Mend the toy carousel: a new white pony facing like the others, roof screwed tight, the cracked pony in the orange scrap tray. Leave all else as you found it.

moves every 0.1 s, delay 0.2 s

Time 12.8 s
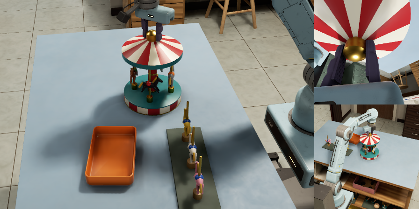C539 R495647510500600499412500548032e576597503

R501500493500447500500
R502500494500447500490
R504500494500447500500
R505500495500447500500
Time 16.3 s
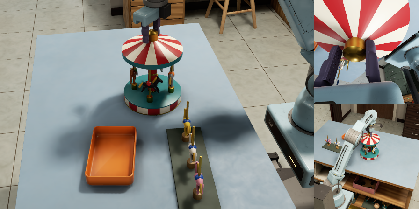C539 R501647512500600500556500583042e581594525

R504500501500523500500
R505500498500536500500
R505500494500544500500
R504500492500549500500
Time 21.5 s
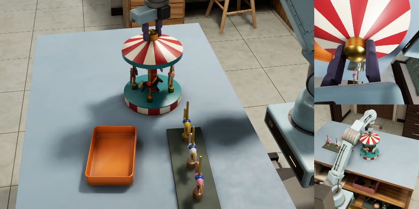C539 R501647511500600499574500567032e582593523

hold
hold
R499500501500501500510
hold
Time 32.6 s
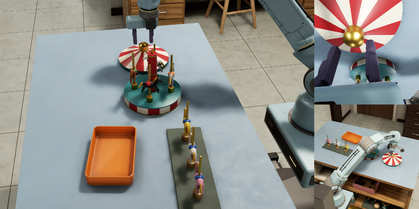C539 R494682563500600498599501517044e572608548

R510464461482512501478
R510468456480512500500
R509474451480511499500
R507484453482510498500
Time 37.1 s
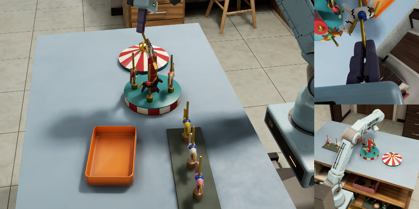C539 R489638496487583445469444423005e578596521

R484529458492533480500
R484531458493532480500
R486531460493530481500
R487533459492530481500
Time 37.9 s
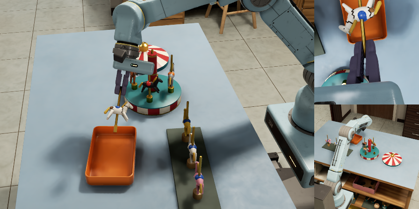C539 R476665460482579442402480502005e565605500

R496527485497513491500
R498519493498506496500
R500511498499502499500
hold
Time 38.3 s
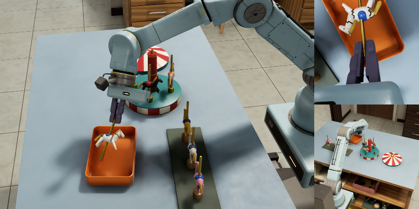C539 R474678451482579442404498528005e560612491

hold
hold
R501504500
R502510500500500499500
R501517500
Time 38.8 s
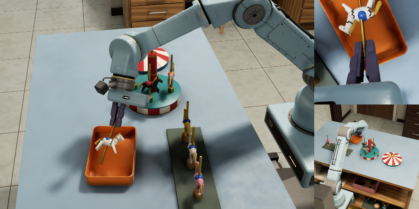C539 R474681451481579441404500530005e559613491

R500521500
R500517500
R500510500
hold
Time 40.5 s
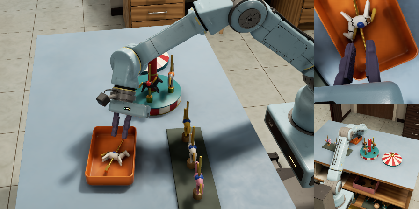C539 R474690451482579441405500530018e557615491

R502480504501498501500
R505476503503495503500
R513475499507489506500
R521477493511482509500
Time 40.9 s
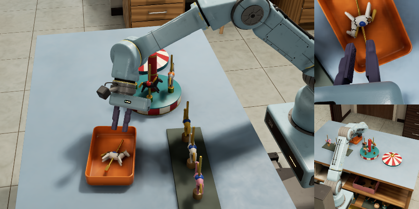C539 R475683452482579442404499527018e558613492

R529477487515473512500
R533476485517468513504
R533477484518465512500
R532478484518463511500
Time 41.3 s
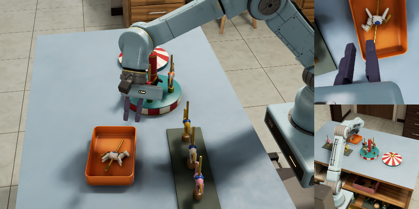C539 R485673448486586451402481494018e567606490

R529481486517461509500
R527483487516461507500
R529486485516460506500
R534489483515460504500
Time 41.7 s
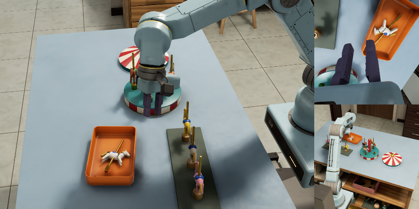C539 R499664443494595469425475439022e576600486

R537492482514460501500
R536495482512462499500
R533498483510467498500
R527502486508475498500
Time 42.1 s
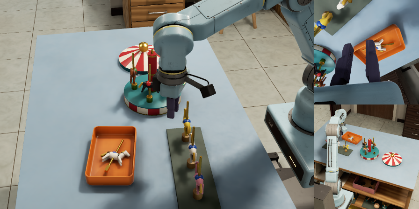C539 R513660436501599489475490404022e582597482

R518507491505483498500
R509509496502492499500
R503506499
R501502499500499500500
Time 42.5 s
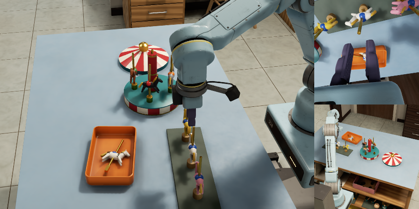C539 R524661431505600500508499400022e585596479

hold
hold
R501505500
R502512501
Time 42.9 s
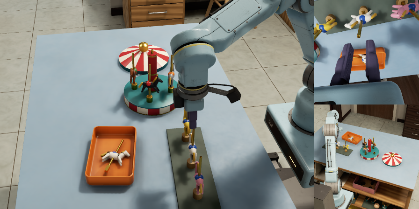C539 R524662430505600500510500400022e585596479

R503520502
R503524503
R502520503
R501514503
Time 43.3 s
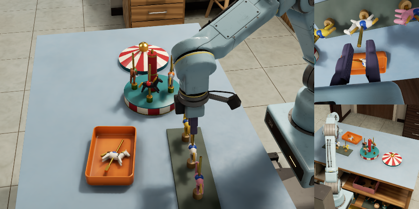C539 R525668431505600500509500400022e585596479

R500507502
R500502500
hold
R500500500500500500478
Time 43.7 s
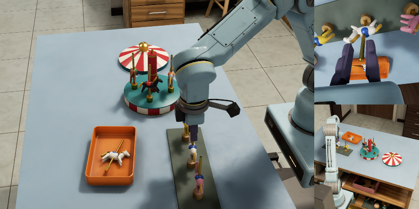C539 R525674432505600500509500400022e584597479

R500500500
hold
hold
hold
hold
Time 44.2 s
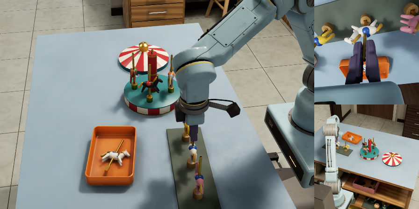C539 R525674432505600500509500400005e584597479

hold
hold
R500494500
R500487500
R500478501
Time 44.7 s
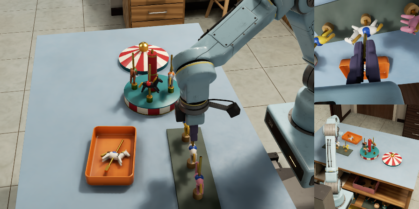C539 R525674432505600500509500400005e584597479

R501472503500499500500
R506470514500496500500
R512471526500492500500
R515472537500489500500
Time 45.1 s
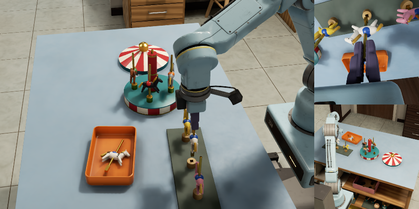C539 R526663433505600500511500401005e586595480

R514474543500487500500
R512478546500486500500
R510481548500485500500
R508483550501484500500
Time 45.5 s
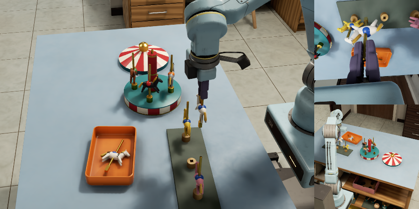C539 R531652450504600500527499404005e596588490

R505485550501484500500
R501486551500482500500
R497487552500481500500
R492488551500480500500
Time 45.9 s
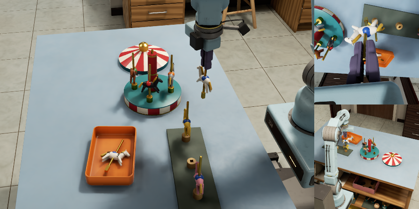C539 R534645471504600502550500413005e606583500

R488489551500480500500
R484492549500479500500
R479494548501479500500
R473495545501478500500
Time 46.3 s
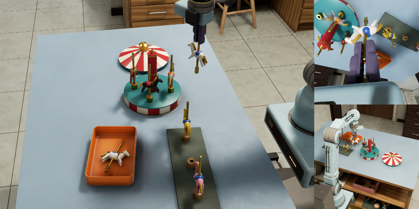C539 R530640493503600502573500432005e609582505

R469498541500478500500
R465505538500478500500
R462512534500479500500
R464523526501482500500
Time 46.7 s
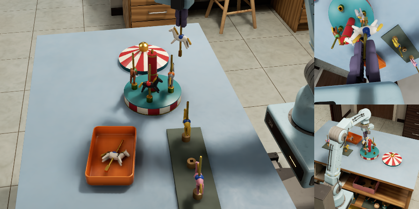C539 R518638512502600504591500459005e600584509

R468534519501486500500
R479540510500491500500
R489541504500495500500
R496532500
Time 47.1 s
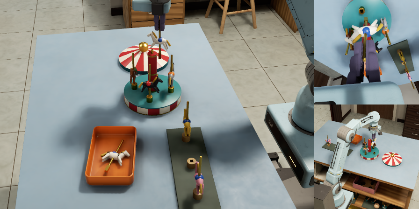C539 R503650522501600505598499482005e584591514

R499520499
R500509499
hold
hold
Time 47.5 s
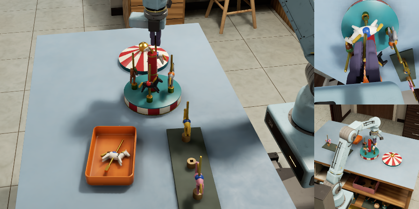C539 R501661523501600505599500485005e580594515

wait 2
R500501500500499500500
R499503500
R499504500500499500500
R499505500
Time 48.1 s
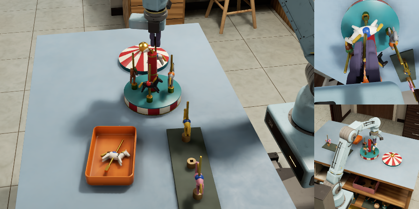C539 R501662523501600505599500486005e580594515

R500505500
R500505500
R500504500
R500505500
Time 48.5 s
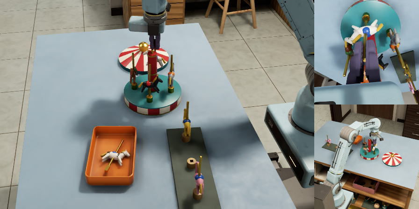C539 R501664523501600505599500486005e579594515

R500505500
R500505500
R500505500
R500504500
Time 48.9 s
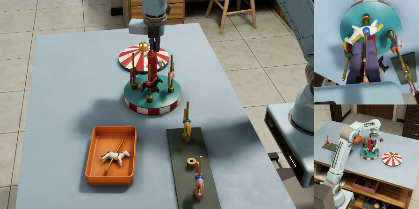C539 R501666523501600505599500486005e579595515

R500502500
hold
hold
hold
R500500500500500500514
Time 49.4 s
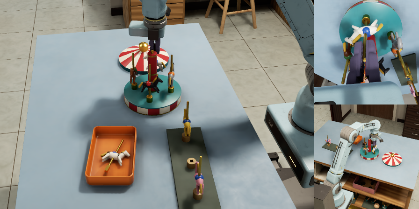C539 R501668523501600505599500486005e578595515

hold
hold
hold
hold
hold
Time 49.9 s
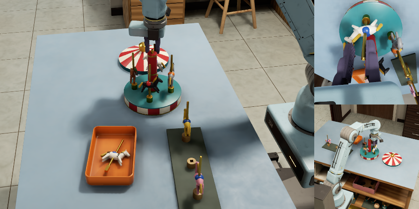C539 R501668523501600505599500486020e578595515

R501494500
R502487500
R503478500
R504472503
R503473515499498500500
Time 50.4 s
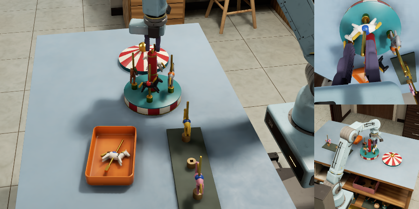C539 R501665523501600505599500486020e579594515

R500481528498496500500
R497494540498495500500
R495506544498495500530
R493517545498495500500
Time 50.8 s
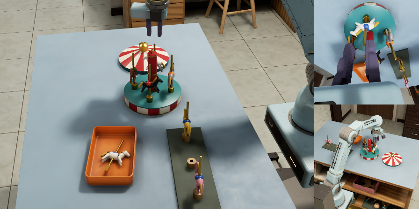C539 R502655527501600504599500489020e581593517

R492525543498495500500
R493529540498495501500
R494531538499496501500
R494532533499497500500
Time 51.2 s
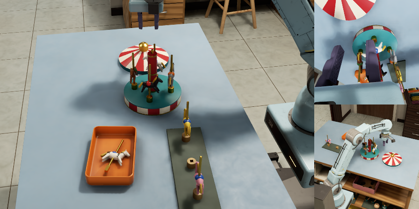C539 R499661548500600501600500497046e576598527

R495531525499497500500
R498525515
R500516505
R500507500
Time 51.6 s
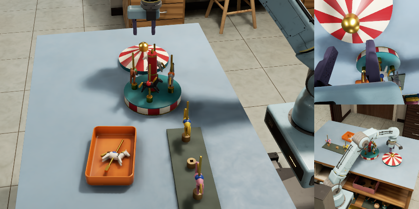C539 R496673561500600499600500502050e570604536

hold
R500500500
hold
R500501500
R499505500
R498510500
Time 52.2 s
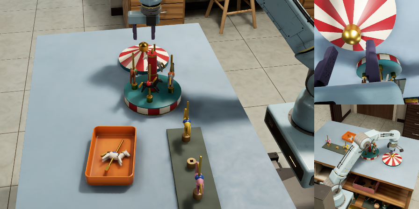C539 R496679564500600499600500503050e569606537

R496518500
R495522500
R494520499
R495512499
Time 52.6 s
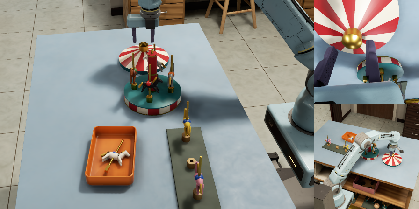C539 R495683564500600499600500503050e568607537

R497505500501500501500
hold
hold
R500501500500500500474
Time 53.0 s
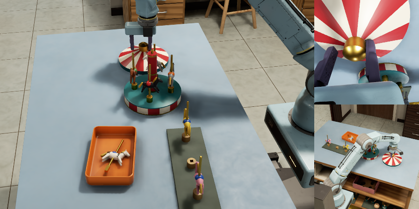C539 R493689563500600499600500503050e565610538

hold
R500500500
hold
hold
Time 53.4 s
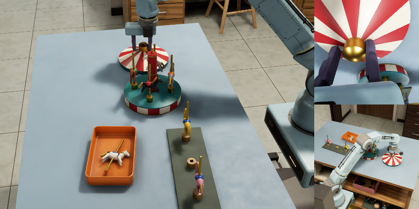C539 R493689563499600499600501503044e565610538

hold
hold
hold
R500492500
R500483499500499500500
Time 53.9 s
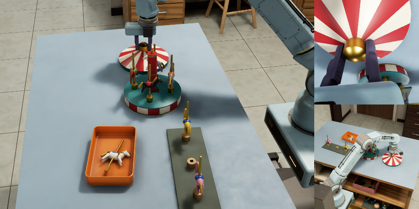C539 R493689563499600499600501503033e565610538

R499468495500497500500
R497456490500495500500
R496448485500491500500
R496449482500488500500
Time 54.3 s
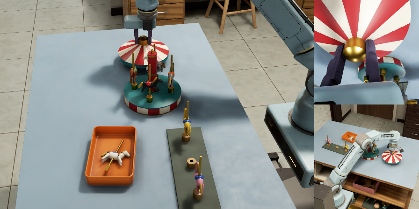C539 R493679562500600499600500506033e567608537

R496447480500486500500
R498448478500484500500
R501451474500483500500
R503455468500482500500
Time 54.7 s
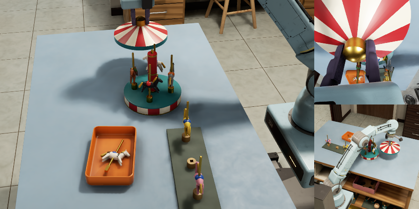C539 R491657554500600500597501524033e570604533

R506463460499482500500
R509473454499483500500
R512483448500484500500
R514493446500485500500
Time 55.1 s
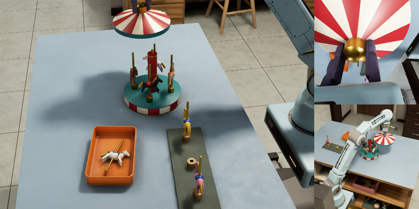C539 R493641542500600499589501546033e572600527

R513504450500486500500
R511512457500488500500
R507514472499492500500
R504513487
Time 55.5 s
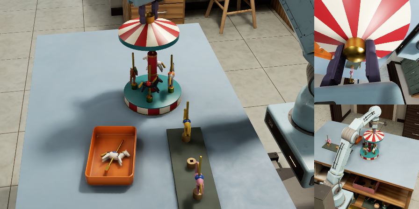C539 R499638517500600500574500567033e580594519

R501507497
R500502499500500500500
R500500500
hold
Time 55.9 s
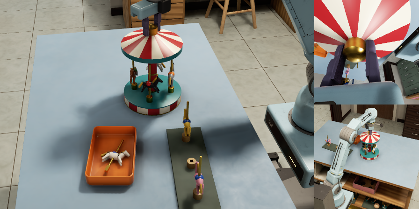C539 R501643512500600499571501571033e582593516

hold
R501502500
R501504499
R501504499
R500504499
R500504500
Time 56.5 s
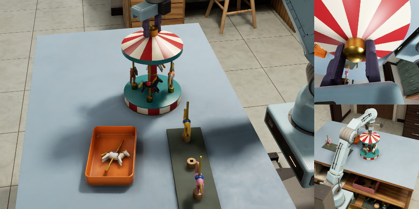C539 R501644511500600499571501571033e582592516

R500504500
R500504500
R500503500
R500502500
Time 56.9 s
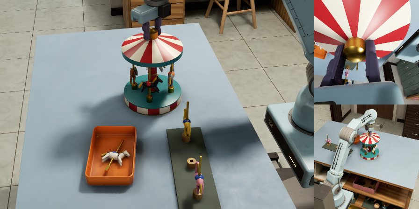C539 R501646511500600499571501571033e582592516

hold
hold
R501500499500512500500
R502500497500525500500
R502501495500537500500
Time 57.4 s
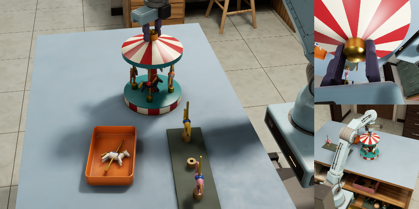C539 R501647511500600499571501571033e582592516

R502501494500546500500
R501501493500550500500
R500500493500551499500
R498500493500551499500
